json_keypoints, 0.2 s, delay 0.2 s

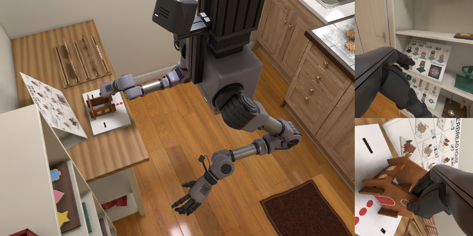R 426 -457 135, 2 -62 -79, 100 4 0, 2, tips 15 38 124, 21 55 125, 5 55 125, -12 43 56, -28 40 51. L 297 301 244, 63 -29 -72, -63 -74 -25, 96, tips 15 12 123, 26 -105 124, 5 -106 125, -16 -106 122, -40 -102 103. Base. Camera 475 716 1425, -22 -54 -81, -92 39 -1
{"right": {"points": [423.6, -382.9, 229.2, 415.4, -457.2, 134.7, 437.1, -456.4, 134.6], "thumb": [15.0, 38.0, 123.9], "index": [21.1, 55.0, 125.0], "middle": [5.0, 54.5, 125.2], "ring": [-11.8, 42.7, 56.1], "little": [-27.7, 40.1, 50.9]}, "left": {"points": [221.8, 335.1, 330.6, 260.8, 258.0, 229.2, 333.6, 343.3, 258.7], "thumb": [15.0, 12.0, 123.1], "index": [25.9, -105.4, 124.4], "middle": [5.0, -106.2, 125.3], "ring": [-16.1, -106.4, 121.7], "little": [-39.7, -102.1, 103.2]}, "base": [0.0, 0.0, 0.000]}

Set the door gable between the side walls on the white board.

{"right": {"points": [423.5, -382.9, 218.5, 416.5, -457.1, 123.9, 436.4, -456.3, 124.0], "thumb": [15.4, 39.5, 123.4], "index": [21.1, 54.6, 124.5], "middle": [5.0, 54.0, 124.7], "ring": [-11.7, 42.8, 56.2], "little": [-27.5, 40.2, 50.8]}, "left": {"points": [221.9, 335.0, 330.7, 260.9, 257.8, 229.3, 333.8, 343.1, 258.8]}, "base": [0.0, -0.1, 0.000]}
